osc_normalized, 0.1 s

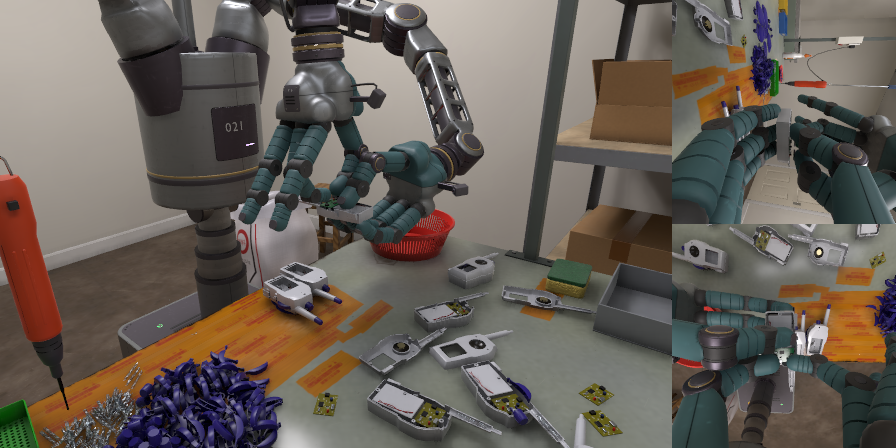R 664 -186 184, 4 3 -100, 1 -100 -3, 10, tips 0 -22 207, 37 161 209, 0 16 210, -37 159 211. L 704 -173 166, -13 -98 -15, -1 -15 99, 3, tips 0 22 231, 37 -18 234, 0 -9 234, -37 -18 234. Camera 1157 -752 415, -61 71 -35, 77 64 -2

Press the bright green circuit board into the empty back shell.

[-0.002, 0.005, -0.014, 0.000, 0.000, 0.000, 0.88, 0.000, 0.000, 0.000, 0.000, 0.000, 0.000, 0.000, 0.000, 0.000, 0.000, 0.017, -0.014, 0.000, 0.000, 0.000, 0.000, 0.000, 0.000, 1.00, 0.000, 0.000, 0.000, 0.000, 0.000, 0.000, 0.000, 0.000, 0.000, 0.000, 0.000, 0.000]
